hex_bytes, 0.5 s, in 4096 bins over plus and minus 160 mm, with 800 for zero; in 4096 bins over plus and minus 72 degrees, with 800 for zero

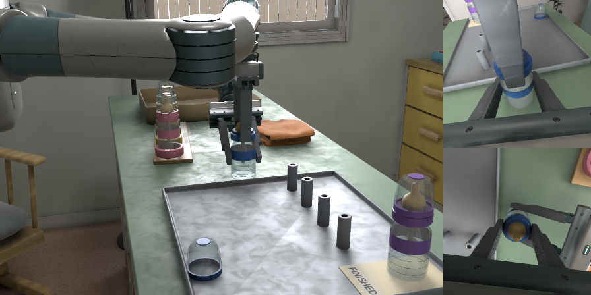R 41 334 1119, 0 100 0, -16 0 99, 55. L 42 391 1114, 11 50 -86, -99 0 -13, 56. Base. Camera 442, -1 31 95, 100 2 0

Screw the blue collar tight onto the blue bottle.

7FF7FC80B804803C8A98E8008008008008008009CC800800800
